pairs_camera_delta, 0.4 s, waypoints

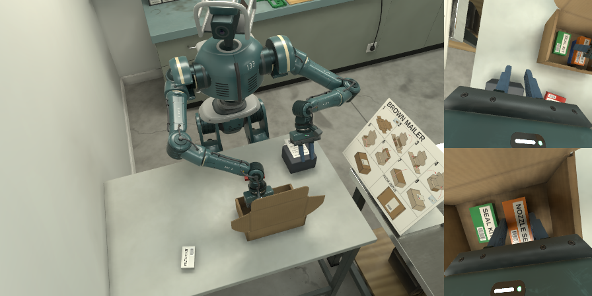R 158 272 1396, 16 87 46, -96 24 -12, 46. L 345 38 1418, 18 90 39, -96 24 -11, 28. Base. Camera 1284, -8 -65 -76

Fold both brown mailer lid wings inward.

R: position x=+0 y=+0 z=+0 rotation rx=+0.0 ry=-0.2 rz=-0.2 grip=+13 | L: position x=+0 y=+0 z=+0 | base forward=+0 left=+0 turn_left=+0.0
